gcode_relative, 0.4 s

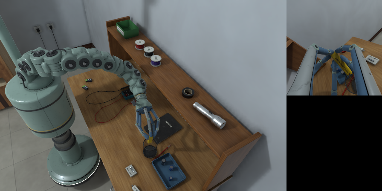R 433 -549 1001, -24 -92 -31, 10 29 -95, 28, tips 0 -12 190, 14 -5 190, 14 20 191, -14 20 191, -14 -5 190. Camera 140 -1009 1861, 33 61 -72, 88 -48 0

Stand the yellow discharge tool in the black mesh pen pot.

G91 G1 X3.0 Y13.2 Z-36.4 A-1.1 B-2.5 C-0.7 S13.5
M100 (middle) 1.0 0.0 -0.1
M100 (ring) 0.0 0.0 -1.0
M100 (little) -0.1 -1.0 -0.8
